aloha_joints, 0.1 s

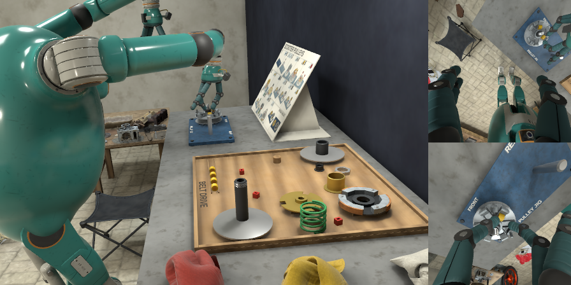R joints 97 26 -72 52 -86 91 42, 573 -40 83, -10 5 -99, -99 -6 9, 54, tips 0 -8 146, 12 102 130, -12 22 147. L joints 106 55 -61 87 -77 108 -30, 488 148 284, 0 0 -100, 0 -100 0, 126, tips 0 75 145, 12 -74 147, -12 -74 147. Torso joints 469. Base. Camera -317 -1100 441, 60 72 -34, 75 -66 -7
[1.858, 0.953, -1.058, 1.523, -1.342, 1.892, -0.529, 1.00, 0.000, 0.075, 0.145, 0.012, -0.074, 0.147, -0.012, -0.074, 0.147, 1.700, 0.459, -1.251, 0.907, -1.505, 1.591, 0.731, 0.42, 0.000, -0.008, 0.146, 0.012, 0.102, 0.130, -0.012, 0.022, 0.147, 0.469, 0.000, 0.000, 0.000]

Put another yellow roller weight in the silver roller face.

[1.858, 0.952, -1.058, 1.522, -1.342, 1.891, -0.529, 1.00, 0.000, 0.075, 0.145, 0.012, -0.074, 0.147, -0.012, -0.074, 0.147, 1.724, 0.512, -1.236, 0.981, -1.484, 1.634, 0.697, 0.42, 0.000, -0.009, 0.146, 0.012, 0.104, 0.128, -0.012, 0.022, 0.146, 0.469, 0.000, 0.000, 0.000]
